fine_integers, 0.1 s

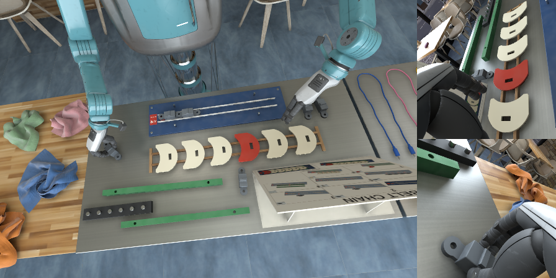R 455 -315 25, 0 0 -100, 64 -77 0, 23, tips 15 27 124, 21 64 125, 4 65 125. L 452 384 153, 0 0 -100, -59 81 0, 96, tips 15 12 123, 21 -106 124, 4 -106 125. Base. Camera 755 119 736, -38 -5 -93, 11 99 -10
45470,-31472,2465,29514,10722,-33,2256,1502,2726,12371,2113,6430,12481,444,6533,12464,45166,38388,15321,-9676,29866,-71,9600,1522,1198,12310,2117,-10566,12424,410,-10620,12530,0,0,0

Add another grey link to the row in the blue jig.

45421,-31166,4401,29489,10789,-27,676,1841,5645,11255,1986,4501,11767,459,5539,12106,45159,38394,15324,-9677,29866,-72,9600,1522,1198,12310,2117,-10566,12424,411,-10620,12530,-2,0,0
